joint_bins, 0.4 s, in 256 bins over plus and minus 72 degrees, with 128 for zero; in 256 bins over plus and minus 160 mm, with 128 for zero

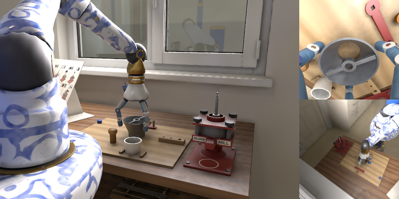R joints -41 55 -54 103 55 53 25, 529 20 59, 0 0 -100, 45 -89 0, 106, tips 0 -59 147, 53 30 147, -54 31 147. Torso joints 531. Camera -244 -387 352, 89 41 -23, 42 -91 0

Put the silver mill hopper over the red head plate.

130 134 132 128 134 124 125 152 128 131 128 124 126 128 132 125 128 129
